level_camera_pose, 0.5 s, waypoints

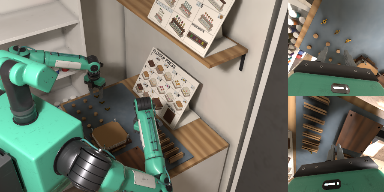R 1 1241 1172, 0 100 0, -45 0 -89, 8. L -263 1252 1508, 0 100 0, 87 0 -49, 55. Base. Camera 1366, 0 64 77, 100 0 0
R500810543500600500455500411008 L434813627500600500587500451055 B500500500

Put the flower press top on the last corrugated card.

R500812533500600500445500417041 L440813616500600500572499430040
